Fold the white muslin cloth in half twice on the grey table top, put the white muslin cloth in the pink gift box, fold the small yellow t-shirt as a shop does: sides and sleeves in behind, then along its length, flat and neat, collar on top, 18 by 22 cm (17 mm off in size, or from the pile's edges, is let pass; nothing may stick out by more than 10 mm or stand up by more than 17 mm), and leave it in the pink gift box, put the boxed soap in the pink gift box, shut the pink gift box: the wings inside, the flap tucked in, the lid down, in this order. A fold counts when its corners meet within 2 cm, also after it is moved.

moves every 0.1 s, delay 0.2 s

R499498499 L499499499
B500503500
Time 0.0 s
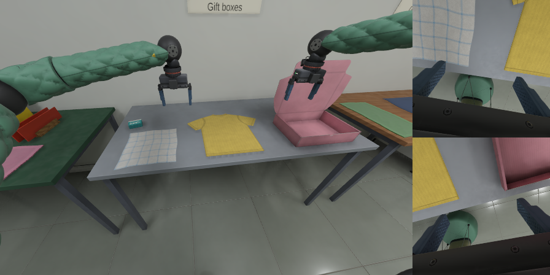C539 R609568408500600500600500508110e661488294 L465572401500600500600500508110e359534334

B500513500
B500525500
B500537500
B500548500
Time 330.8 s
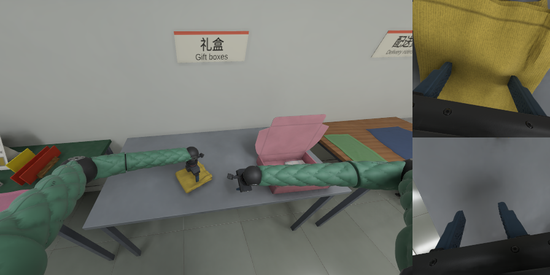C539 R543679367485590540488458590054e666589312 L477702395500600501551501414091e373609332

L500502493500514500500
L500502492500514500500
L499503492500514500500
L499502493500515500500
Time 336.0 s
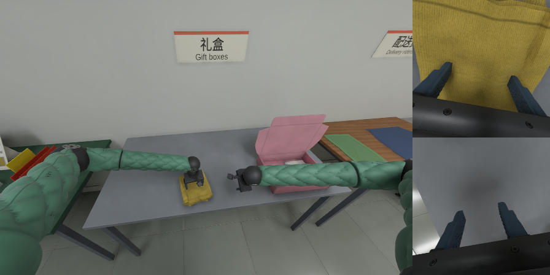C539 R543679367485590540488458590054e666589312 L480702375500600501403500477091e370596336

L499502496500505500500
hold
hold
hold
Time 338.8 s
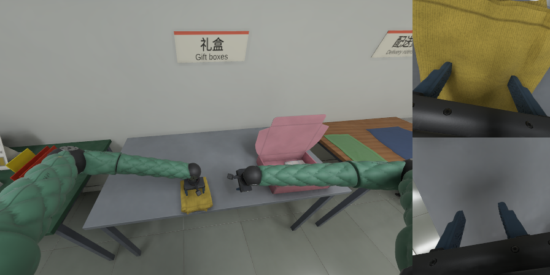C539 R543679367485590540488458590054e666589312 L482702362501600501401501485091e368598334

L500501486
L500502485
L501502485
L501501485
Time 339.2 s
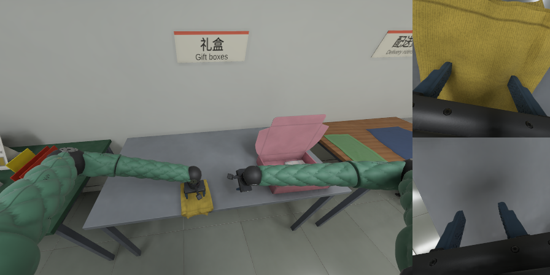C539 R543679367485590540488458590054e666589312 L482702358501600501401501485091e368599333

L501502486
L501502488
L500501492
hold
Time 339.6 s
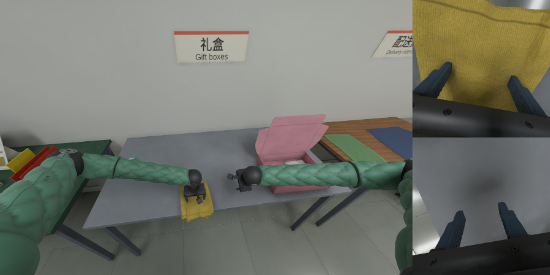C539 R543679367485590540488458590054e666589312 L483702352501600501401501485091e367600333

hold
hold
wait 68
L499502498499502501500
L499501498499503501500
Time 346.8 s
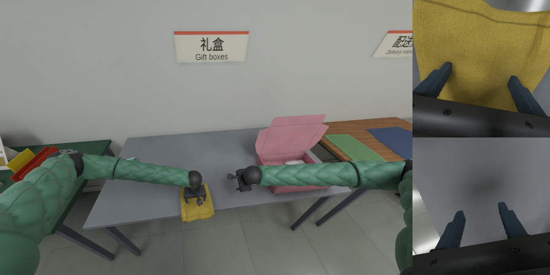C539 R543679367485590540488458590054e666589312 L483702352501600501401501485091e367600332

L499501498499504500500
L499501498499504500500
L499501499500503501500
hold
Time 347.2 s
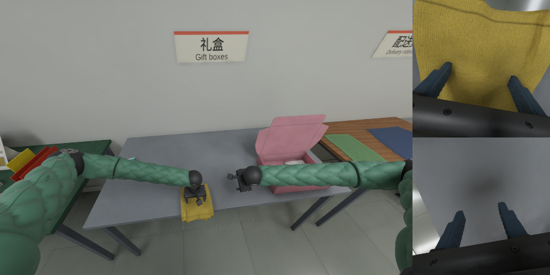C539 R543679367485590540488458590054e666589312 L483702351500600499400500490091e368599333

hold
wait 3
R496500491504499500503
R493502481508499500500
R489505471512500501500 L499500498
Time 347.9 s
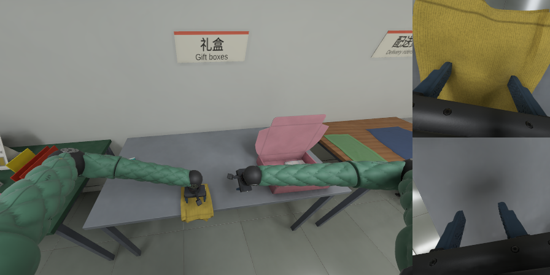C539 R543679367485590541488457590054e666589311 L483702352500600500400500491091e368599333

R486506467514500502500
R484507466516500502500e494527493
R482508466516500502503 L499501499
R481509467516500502500
